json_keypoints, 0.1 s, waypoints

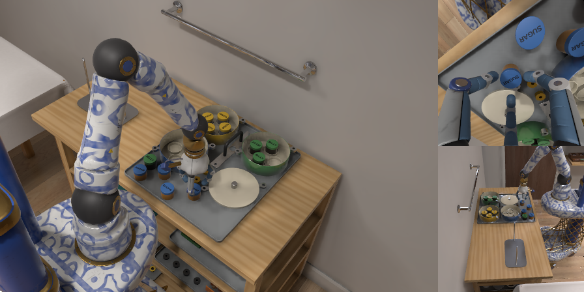R 389 -28 65, 0 0 -100, 87 49 0, 50, tips 0 -33 146, 28 17 146, -29 17 146. Base. Camera -269 -582 1121, 57 41 -71, 62 -78 5
{"arm": {"points": [388.4, -27.3, 184.6, 358.3, -44.8, 64.5, 419.7, -10.6, 64.7], "thumb": [0.0, -33.3, 146.1], "index": [28.5, 16.6, 146.0], "middle": [-28.7, 16.7, 146.5]}, "base": [0.0, 0.0, 0.000]}

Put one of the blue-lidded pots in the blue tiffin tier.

{"arm": {"points": [388.4, -27.3, 172.6, 358.3, -44.8, 52.5, 419.7, -10.6, 52.7], "thumb": [0.0, -33.4, 146.1], "index": [28.2, 16.4, 145.9], "middle": [-28.8, 16.7, 146.4]}, "base": [-0.4, 0.5, 0.000]}
